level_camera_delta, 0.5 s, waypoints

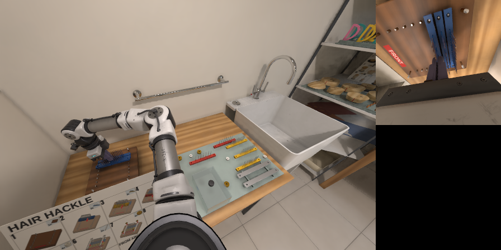R -407 564 378, 19 98 7, -34 0 94, 2. Base. Camera 1418, 0 66 75, 100 0 0

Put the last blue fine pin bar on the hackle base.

R500512500500501500510 B500499500
